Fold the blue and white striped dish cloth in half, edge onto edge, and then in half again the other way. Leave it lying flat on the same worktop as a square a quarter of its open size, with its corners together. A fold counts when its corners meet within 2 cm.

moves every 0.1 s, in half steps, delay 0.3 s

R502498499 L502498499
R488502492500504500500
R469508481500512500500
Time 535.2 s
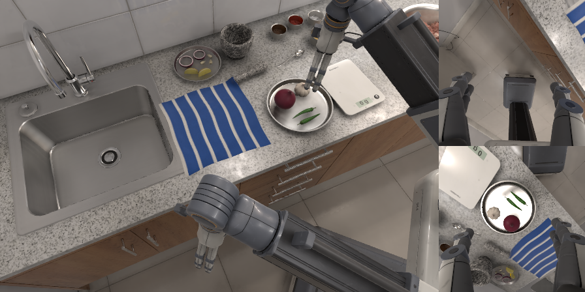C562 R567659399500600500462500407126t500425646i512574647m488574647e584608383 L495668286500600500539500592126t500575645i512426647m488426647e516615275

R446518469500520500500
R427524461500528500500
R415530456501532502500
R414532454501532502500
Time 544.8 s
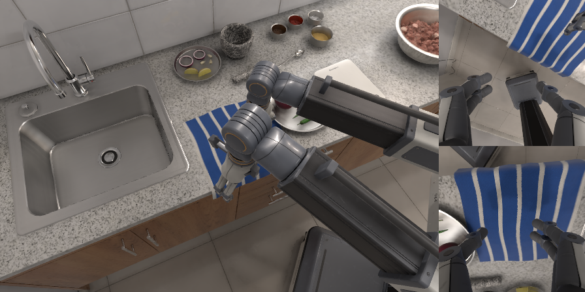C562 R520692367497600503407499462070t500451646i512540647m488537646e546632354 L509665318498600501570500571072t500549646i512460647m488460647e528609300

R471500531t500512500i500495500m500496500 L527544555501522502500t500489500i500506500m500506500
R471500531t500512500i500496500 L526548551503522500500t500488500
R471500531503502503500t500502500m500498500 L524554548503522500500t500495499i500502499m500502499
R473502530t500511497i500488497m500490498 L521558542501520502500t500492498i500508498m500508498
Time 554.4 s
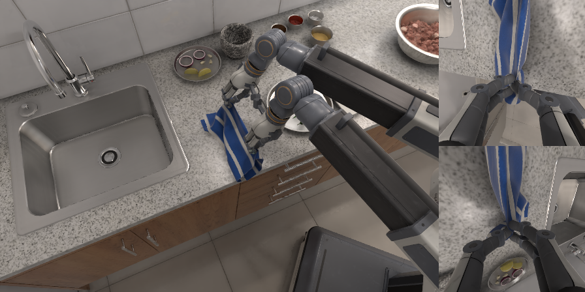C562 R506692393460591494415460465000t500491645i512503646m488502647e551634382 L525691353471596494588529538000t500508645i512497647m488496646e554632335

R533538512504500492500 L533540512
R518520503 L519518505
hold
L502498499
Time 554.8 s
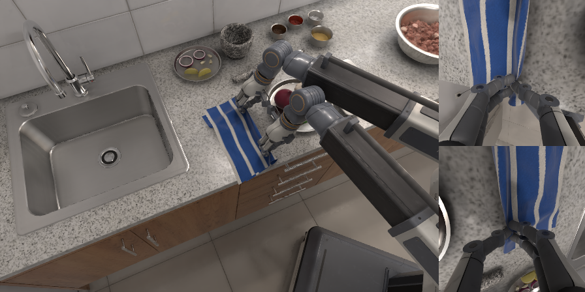C562 R517705397468595497412469464000t500491645i512503646m488502647e557645384 L535705358471596494588529538000t500508645i512497647m488496646e564645339

hold
R502496499
L500496497
hold
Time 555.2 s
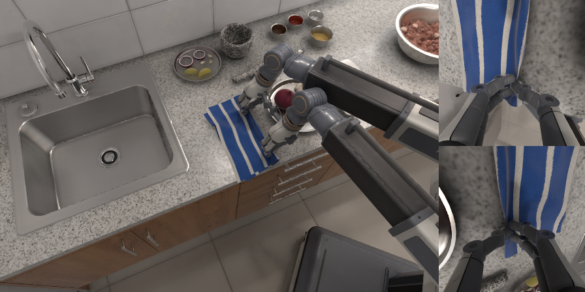C562 R519707398469595497412470464000t500491645i512503646m488502647e558647384 L537707358472596494588529538000t500508645i512497647m488496646e566647340

L500496497
L500496497
hold
hold
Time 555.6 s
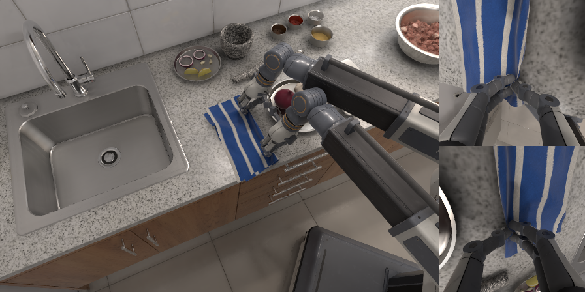C562 R519707398469595497412470464000t500491645i512503646m488502647e558647384 L537707358472596494588529538000t500508645i512497647m488496646e566647339

Rt500512494i500493496m500490494 Lt500488494i500511495m500508496
Rt500501498i500504499m500503498 L504498499t500499498i500498498m500497499
R504496499t500488500i500517501m500517500 Lt500513499i500484499m500484500
Rt500483501i500521501m500521500 L504496499t500518500i500479499m500480500
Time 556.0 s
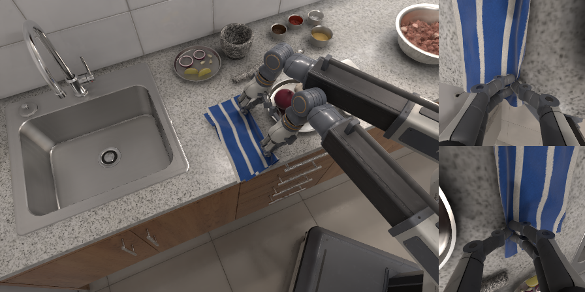C562 R519707398469595497412470464000t500491645i512503646m488502647e558647384 L537707358472596494588529538000t500508645i512497647m488496646e565647339

R504496499t500483501i500518501m500520500 Lt500517501i500480500m500482501
Rt500491500i500509500m500511500 L504496499t500509501i500489501m500490501
R504498499t500497500m500504500 L504498499t500503500m500497500
R506496501 L506496501i500499500
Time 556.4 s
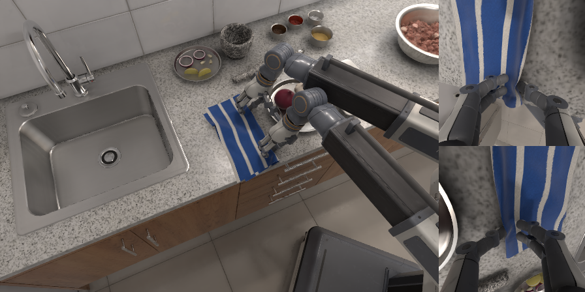C562 R519707398469595497412470464022t500479645i512519646m488518647e559647384 L537707358472596494588529538021t500521645i512483646m488481646e566647339

R508488501 L508488501
R511476501 L510476502
R510460502505500493500 L510462502503500495500
R507450499506504488500 L505450496506502488500
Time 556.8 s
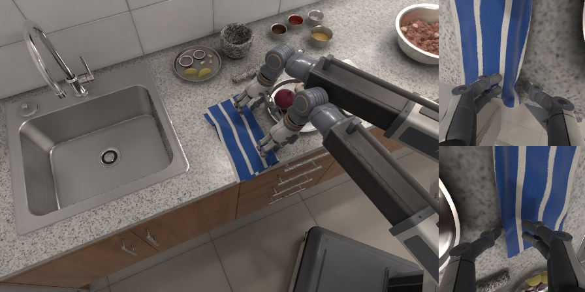C562 R520707398469595497412470464034t500474645i512524646m488525646e559647384 L538706359472596494588529538033t500526645i512476647m488476646e566647340

R499452493500524487500 L487444465506500488500
R493460485494544489500 L470442434504500489500
R487468475494556492500 L463444417504500492500
R482476468494558492500 L460448414502500493500
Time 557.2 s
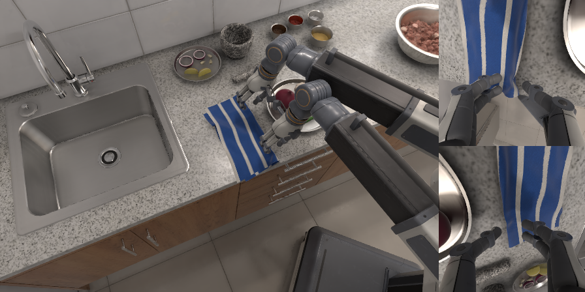C562 R522699399474597500409476466033t500474645i512524646m488525646e559641384 L539698358477597497590523538033t500526645i512476646m488476646e566641339

R482484465492558494500 L459454412502500493500
R479486465492558494500 L458460410502500493500
R479488465492558494500 L458464410502500493500
R478492464492558494500 L458468408502500493500
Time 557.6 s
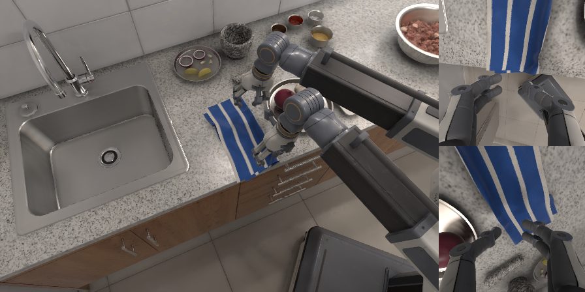C562 R519694394482598504402481505033t500474645i512524646m488525646e553635378 L531687342482598499591517538033t500526645i512476646m488476646e557630324

R481494464492560494500 L457472406502500493500
R480494462494560492500 L457476406502500493500
R479496465492558494500 L455480407502500493500
R479498465492556494500 L455486407502500493500
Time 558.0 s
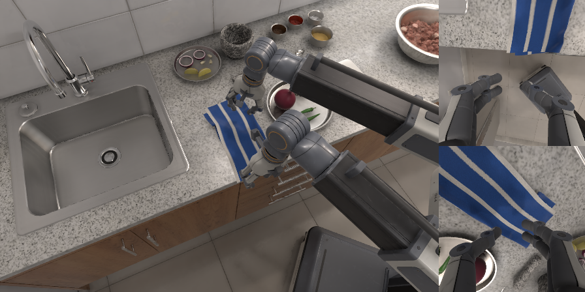C562 R514692386489599505412488547033t500474645i512524646m488525646e545633372 L522681323488599501592511538033t500526645i512476646m488476646e548624306

R482498468492554494500 L459490412502500493500
R483498470493548495500 L465492423502500496500
R488498479495538497500 L473494439502500496500
R492498484496526495500 L482496456
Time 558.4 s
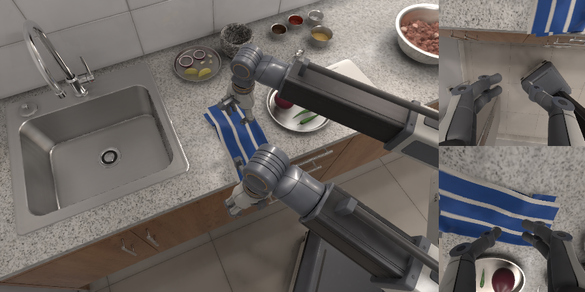C562 R510692379496600503439495579033t500474645i512524646m488525646e537632367 L512677303493600503592505538033t500526645i512476646m488476646e538621289

R497496490499514498500 L491496476
hold
hold
hold
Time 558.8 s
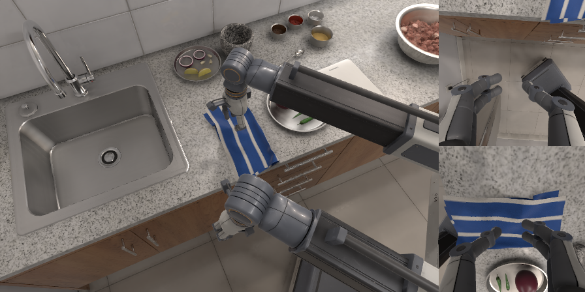C562 R507692375500600500460500592033t500474645i512524646m488525646e531632365 L507677292496600505592502538033t500526645i512476646m488476646e531620277

hold
hold
R503498500 L503498500
hold
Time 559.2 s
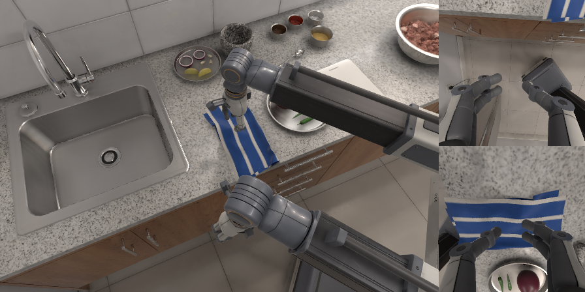C562 R507692375500600501461499592033t500474645i512524646m488525646e531632364 L507677291496600504592502538033t500526645i512476646m488476646e531620276

L503498500
L503498500
hold
hold
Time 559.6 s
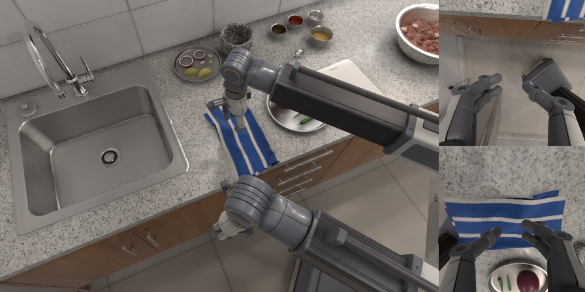C562 R507692375500600500461499592033t500474645i512524646m488525646e531632365 L507677292496600504592502538033t500526645i512476646m488476646e531620276

R492498509502500506500 L499504521498500501500
R480500519506500513500 L498512545497500505500
R469502528511502522500 L497520572494500508500
R461502534514502527500 L495526589492500512500
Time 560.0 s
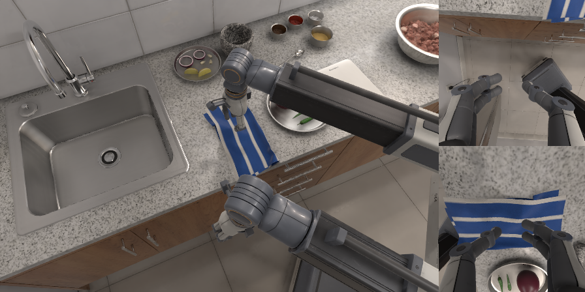C562 R507692375499600501461499592033t500474645i512524646m488525646e531632365 L507677292496600504592502538033t500526645i512476646m488476646e531620277

R456504538516500529500 L493530596492500512500
R456506538514500530500 L493532596492500512500
R456508538514502530500 L495538592493502513500
R459510538514502530500 L495542589494502512500
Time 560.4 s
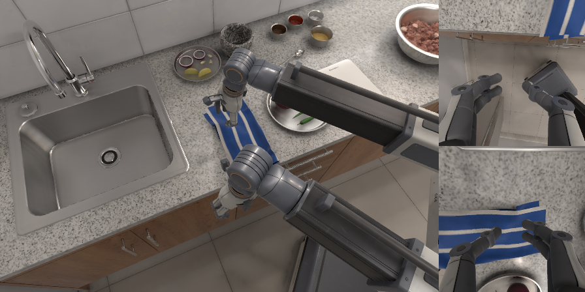C562 R499693382483598508463486592033t500474645i512524646m488525646e533633366 L505682308489599499592510538033t500526645i512476646m488476646e531624291

R464514535514500527500 L496544578493500511500
R470516527512500524500 L497544562495500509500
R480516516510500518500 L499540537496500508500
R489512509507500512500 L501532517
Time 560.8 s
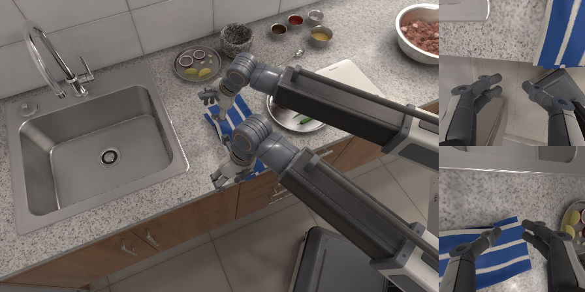C562 R489696390463591518469470590033t500474645i512524646m488525646e534639368 L503691328481598493591520537033t500526645i512476646m488476646e533632311

R497506503 L502516506500500503500
R502502499
hold
hold
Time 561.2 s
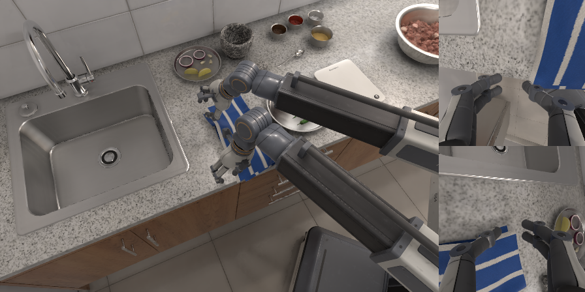C562 R485699394453585523472461588033t500474645i512524646m488525646e536645369 L503699335477597490590525536033t500526645i512476646m488476646e534640322

hold
hold
R500496497 L500498497
R499496498 L500496497
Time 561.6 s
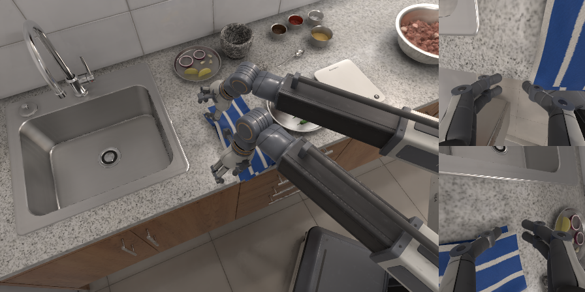C562 R485700394453585523472461588033t500474645i512524646m488525646e537646369 L503700335476597490590526536033t500526645i512476646m488476646e534640322

R499496498 L500496497
hold
hold
R502504499 L503504500
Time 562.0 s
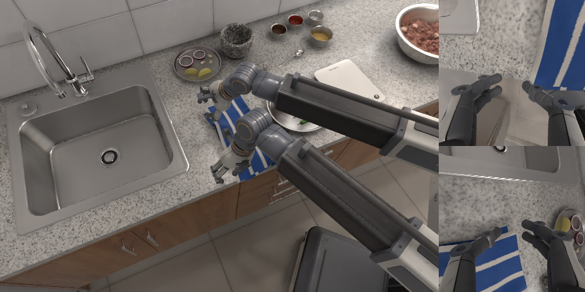C562 R484700394453585523472461588033t500474645i512524646m488525646e536646369 L503699335476597490590525536033t500526645i512476646m488476646e534640322

R504514499 L508516504
R506520501 L509524505
R504518502 L509522505
R503508500 L508518504
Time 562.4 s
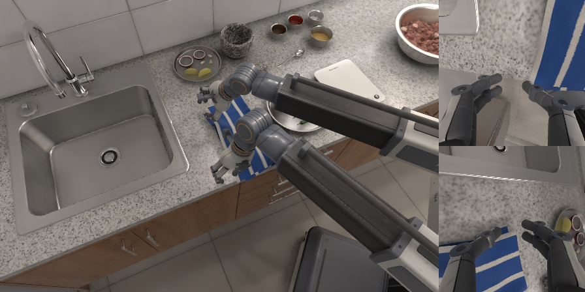C562 R484701394453585523472461588033t500474645i512524646m488525646e536646369 L503700335476597490590525536033t500526645i512476646m488476646e534641322

L506514501
R502498499 L503508500
R502500499 L503502500
L501500502
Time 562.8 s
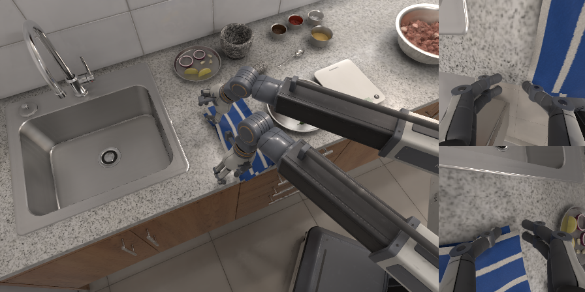C562 R485704394453585523472461588033t500474645i512524646m488525646e537650369 L505706336476597490590526536033t500526645i512476646m488476646e536645323

R502500499 L500500500
R502502499 L502500499
R502502499 L502502499
hold
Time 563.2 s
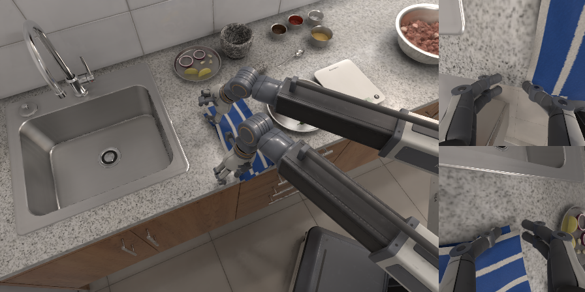C562 R485705394453585523472461588033t500474645i512524646m488525646e537650369 L505707337476597490590526536033t500526645i512476646m488476646e536646323

hold
Lt500500501
hold
hold
